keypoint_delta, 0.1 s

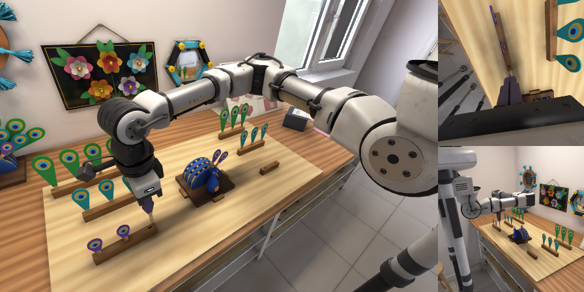R -134 401 299, 3 100 3, -59 -1 81, 1. Base. Camera 527, 5 59 80, 100 -8 0

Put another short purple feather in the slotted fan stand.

R496485513525495524530495517 B500500500
